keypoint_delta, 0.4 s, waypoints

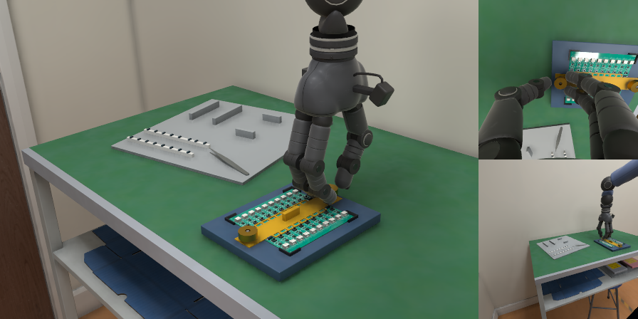R 109 365 716, 0 100 0, -76 0 -65, 24, tips 0 -24 177, 15 23 179, -15 22 178. Camera 1189, -2 41 91, 100 5 0

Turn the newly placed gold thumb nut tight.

R497499501467501510533501488t500501500i500500500m500500500
